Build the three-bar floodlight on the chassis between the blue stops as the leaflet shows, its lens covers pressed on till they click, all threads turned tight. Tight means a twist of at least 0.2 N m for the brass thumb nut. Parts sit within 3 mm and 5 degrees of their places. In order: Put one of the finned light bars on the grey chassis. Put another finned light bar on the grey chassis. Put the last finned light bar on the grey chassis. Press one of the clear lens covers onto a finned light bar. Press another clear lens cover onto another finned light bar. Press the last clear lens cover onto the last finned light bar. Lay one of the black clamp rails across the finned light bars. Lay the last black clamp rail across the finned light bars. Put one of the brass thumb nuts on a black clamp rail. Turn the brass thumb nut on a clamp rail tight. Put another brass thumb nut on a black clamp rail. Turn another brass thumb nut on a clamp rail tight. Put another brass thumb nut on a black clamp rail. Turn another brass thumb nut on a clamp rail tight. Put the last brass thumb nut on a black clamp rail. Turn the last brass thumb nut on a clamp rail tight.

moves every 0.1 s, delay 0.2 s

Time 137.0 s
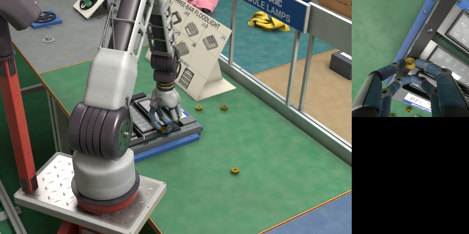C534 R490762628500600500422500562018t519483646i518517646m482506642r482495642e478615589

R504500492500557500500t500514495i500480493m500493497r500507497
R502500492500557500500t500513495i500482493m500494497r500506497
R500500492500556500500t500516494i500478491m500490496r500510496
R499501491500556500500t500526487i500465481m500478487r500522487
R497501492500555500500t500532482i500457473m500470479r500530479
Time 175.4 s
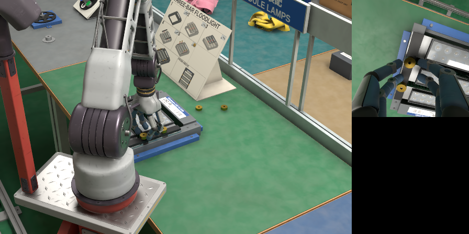C534 R474761619500600500412500547031t519476646i518524647m482523646r482477647e468610587

R490501500499436500500
R491501497499436500500
R492501496500436501500
R492500494500437501500t500501500i500498500m500499500r500502500
R494500494500444501500t500505500i500495500m500495500r500505500
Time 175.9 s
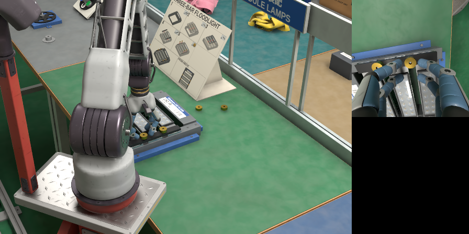C534 R469762618500600500418500442031t519476646i518524647m482523646r482477647e464610587

R496501494500455500500t500508500i500495500r500505500
R499501496500474500500t500504500i500495500m500495500r500505500
R499500498500489500500t500504500i500499500m500495500r500505500
Rt499500500i500499500m500498500r500502500
R500500500t500507498i500490497m500492497r500509497
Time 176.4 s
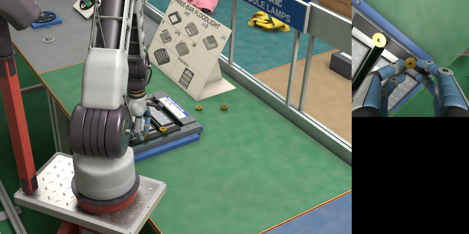C534 R467762616500600500469500405022t519481647i518520647m482517647r482483647e463610587

Rt500513495i500480492m500484493r500517492
R501500501500509500500t500518492i500475488m500478489r500522489
R502500504500524500500i500476489m500484492r500515492
R503500506500541500500t500518492i500475489m500487494r500513494
R505500507500554500500t500518493
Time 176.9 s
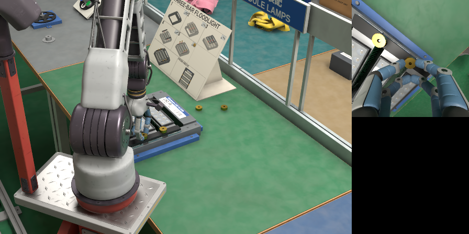C534 R467762616500600500457500410018t518483646i518517646m482506642r482495642e464610587

R507500506500561499500
R509500504500564499500
R510500502500564499500
R510500500500564500500
R509500498500564500500
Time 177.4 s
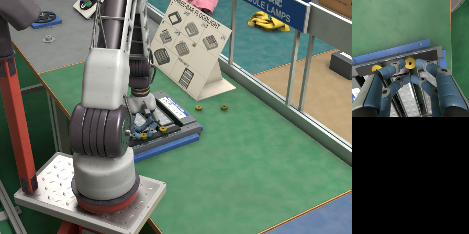C534 R471762619500600500401500489018t518484646i518517646m482506642r482495642e466611588

R509500496500565500500
R508500495500564499500
R506500493500564499500
R504500492500564499500
R503500491501565500500
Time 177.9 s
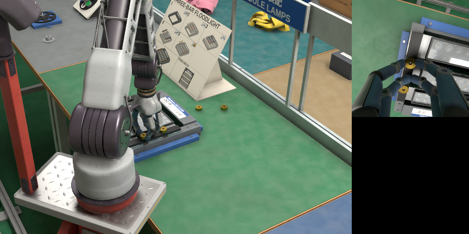C534 R475762617500600500446501584017t518483647i518517646m482506642r482495642e469611587

R501500490501564500500
R498500490500564500500
R496500491500564500500
R494500492500564499500
R493500494500564499500
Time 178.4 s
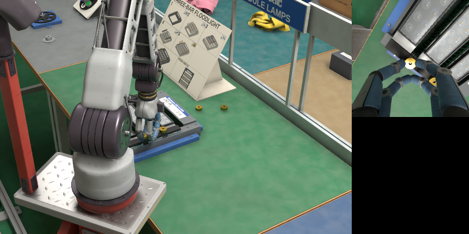C534 R475762612500600500551500586017t518483647i518517646m482506642r482495642e470609585

R491500496500564500500
R491500497500565500500
R490500499500565500500
R490500502500564499500
R491500504500564499500
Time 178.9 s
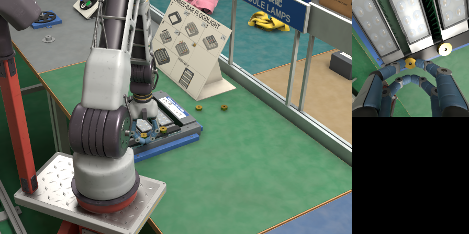C534 R471762610500600500600500493017t518484647i518517646m482506642r482495642e467609585

R492500506500564499500
R493500507500565500500
R495500508500560500500t500518492i499475489
R497500507500551500500i499475489
R499500506500537499500t500509496i499487495m500493497r500506497
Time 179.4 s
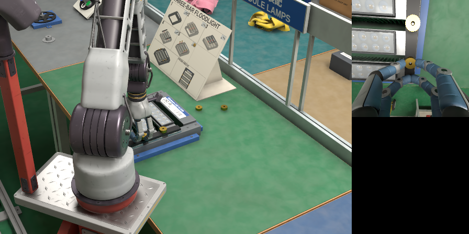C534 R467762613500600500540500408017t518484647i518517646m482506642r482495642e464609586

R500500503500520499500t500500501i500499500m500499500r500501500
R500500500500499500500t500499500i500501500m500501500r500499500
R501499496500479500500
R502499494500461500500t500499499i500500499m500501499r500499499
R503498492500448501500i500501500m500501500r500499500
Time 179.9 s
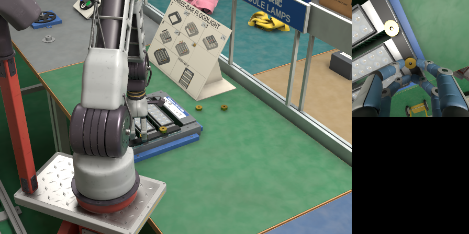C534 R467762614500600500519500402022t518482647i518519647m482508643r482493643e463609587

R505499492500441501500t500495500i500505500m500505501r500495501
R507499493500439501500t500493500i500507500m500511503r500488503
R508500495500438500500t500495500i500505500m500512503r500487503
R509500497500438500500t500499500i500501500m500510503r500489503
R510500499500438500500i500498500
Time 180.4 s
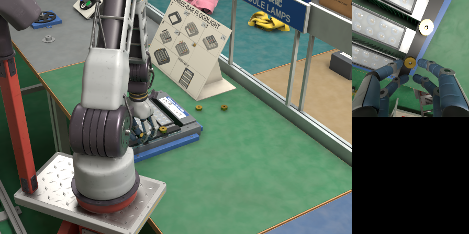C534 R470761610500600500592500461034t518475647i518525647m482517645r482484645e466608585

R510500501500438500500m500503501r500496501
R509500503500438500500t500501500m500502500
R508501505500439501500
R507500506499439501500
R506500508499438500500
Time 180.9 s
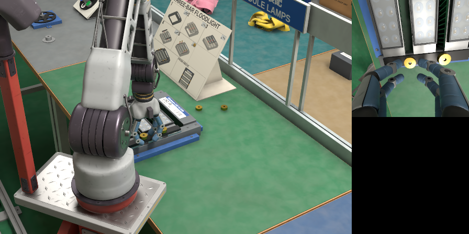C534 R474762611500600500579500562031t518476647i518523647m482523647r482477646e469609585

R504500509500438500500
R502500509500438500500
R500500509500439501500
R498500510500438501500
R496500509500439500500
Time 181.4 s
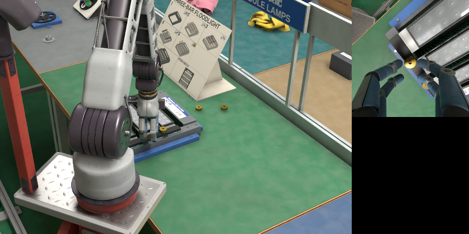C534 R476761615500600500484500599031t518477647i518523647m482523646r482477646e469610586

R494500508500438500500
R492500506500438500500
R492501504500439501500
R491501502500439501500
R491501501500438500500
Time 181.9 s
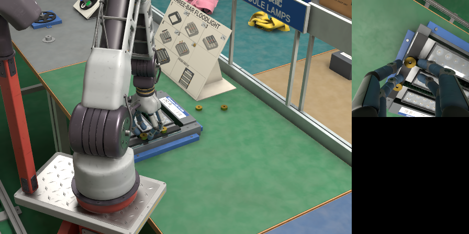C534 R473762619500600500406500534031t518477647i518523647m482523646r482477646e467611587

R491501499500443500500t500504500i500496500m500497500r500503500
R493501497500451500500t500505500i500495500m500495500r500505500
R495501498500466500500t500505500i500495500
R497500499500482500500t500505500i500495500m500495500r500505500
Rt500501500i500500499m500495500r500505500
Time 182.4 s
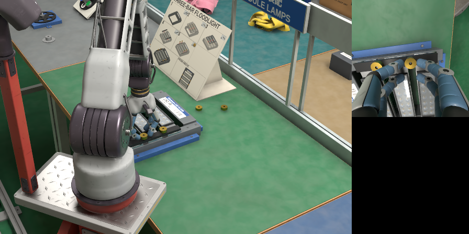C534 R469762618500600500414500449023t518481647i518520647m482520646r482481647e465611588

Rt500502499i500498499m500499500r500501500
Rt500508497i500488496m500492497r500508497
R500500500500503500500t500514494i500479492m500484492r500517492
R502500501500514500500t500520491i500471486m500475487r500525487
R504500502500528500500t500520491m500481490r500519490
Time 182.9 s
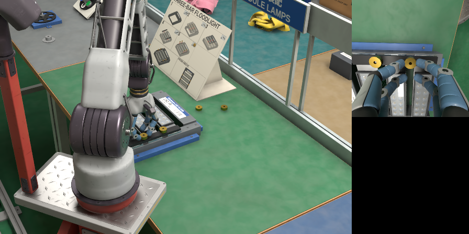C534 R469762618500600500416500445019t518483646i518518646m482510644r482491644e464611588

R507500502500543500500i500473488m500486494r500514494
R508499501500552500500t500518492i500474488m500488494r500512494
R509499500500556500500t500517493i500475490m500488495r500511495
R509499499500557499500t500516493i500477490m500490495r500510495
R508500497500557499500t500515494i500478491m500491496r500509496
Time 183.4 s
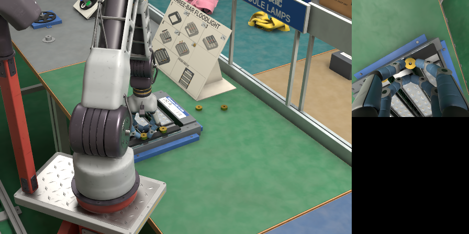C534 R472762619500600500401500514018t518484646i518517646m482506642r482495642e467611588

R507500495500557500500t500514495i500479492m500492497r500507497
R506500494500557500500t501513495i500481492m500493497r500506497
R505500493500556500500i500482493m500494497r500505497
R503500492500556499500t501511496i500484494m500496498r500504498
R502499492500557499500t500514494i500480492m500493496r500507496
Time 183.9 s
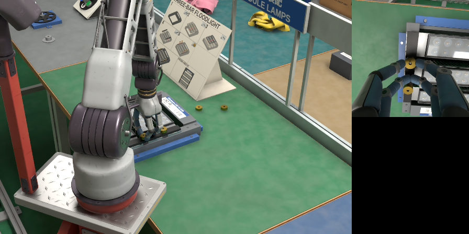C534 R476762616500600500456500590018t518483646i518517646m482506643r482494643e469611587

R500500491500557500500t500524489i500467483m500480489r500520489
R499500492500556500500t500532482i500458473m500471480r500530480
R498500493500549500500i500457473m500471480r500530480
R497500495500541500500t500532481i500456472m500470479r500530479
R497499496500533500500i500457472
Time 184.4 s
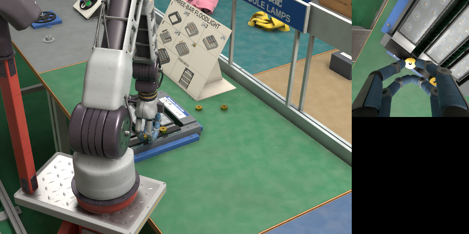C534 R475762612500600500547500588016t518484646i518516646m482505642r482495642e470610586

R497499497500528500500m500470480
R497499498500525499500
R497499498500525499500
R497499498500524500500
R497499499500524500500
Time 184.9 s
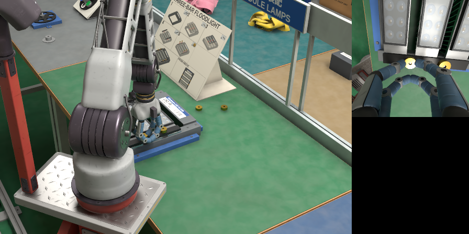C534 R474762611501600499584500555016t518484646i518517646m482505642r482495642e468609585

R497499499500524500500
R497500499501525500500
R497500499501525500500
R497499500500523500500
R498499500500518500500
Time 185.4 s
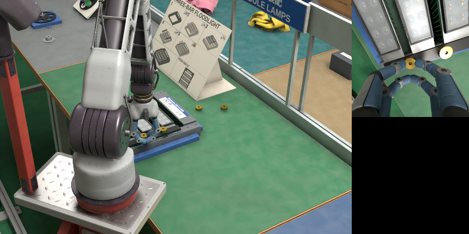C534 R472762610500600500599500515016t518484646i518516646m482505642r482495642e467609585

R498499500500513500500
R499499500500509500500
R499499500500508500500
R499499500500508500500
R499499500500508500500
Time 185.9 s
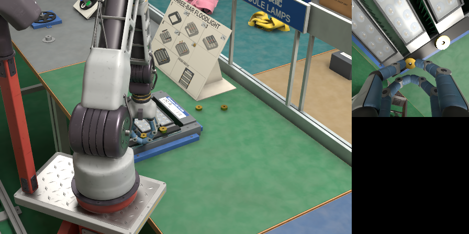C534 R471762610500600499600500493016t518484646i518516646m482505642r482495642e467609586

R499499500500508500500
R499500500501509500500
R499500500501509499500
R499499500500509499500
R500500500500498500500
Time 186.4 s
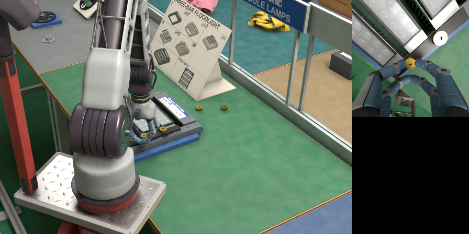C534 R470762610500600500598500479016t517484646i518516646m482505642r482495642e466609586

R501500500500495501500
hold
hold
hold
R499500500500507500500
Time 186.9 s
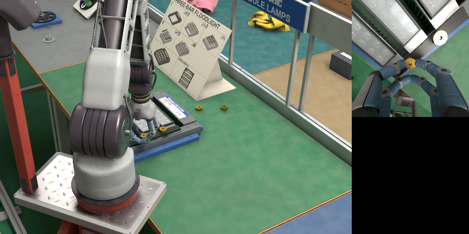C534 R470762610500600500598500481016t518484646i518517646m482505642r482495642e466609586

R498500501500514500500
R498500501500518500500
R498500501500518500500t501531482i499456472
R497500501500518500500i499457472
R498500501500517500500i499457472
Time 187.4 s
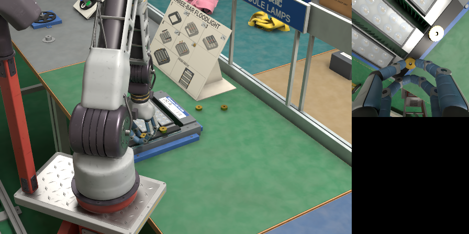C534 R470762610500600500592500461016t517485646i518517646m482505642r482495642e466609586

R499500500500511500500t502531482i498457472
R499500500500505500500i498457472
Ri498457472
R500500500i498457472
Ri498457472
